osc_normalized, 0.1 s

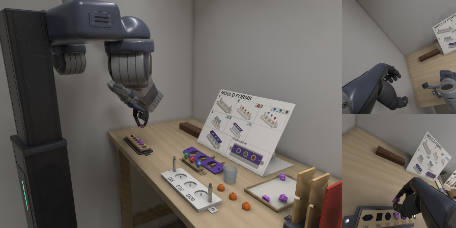R 413 210 101, 0 0 -100, 78 -63 0, 5, tips 15 33 124, 15 61 126, 7 45 63, -10 42 56, -22 42 51. L 383 381 451, 0 -2 -100, -100 3 0, 54, tips 15 -12 124, 21 -81 126, 4 -82 125, -13 -82 122, -28 -84 109. Base. Camera -291 -759 469, 66 70 -26, 73 -69 -1

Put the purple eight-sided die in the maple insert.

[-0.071, 0.000, -0.078, -0.004, 0.004, -0.104, 1.00, 0.000, 0.000, 0.000, 0.000, 0.000, 0.000, 0.000, 0.000, 0.000, 0.000, 0.000, 0.000, 0.000, 0.000, 0.000, 0.000, 0.000, 0.000, 0.000, 0.000, 0.000, -0.14, 0.000, 0.000, 0.000, 0.000, 0.000, 0.000, 0.000, 0.000, 0.000, 0.000, 0.000, 0.000, 0.000, 0.000, 0.000, 0.000, 0.000, 0.000]
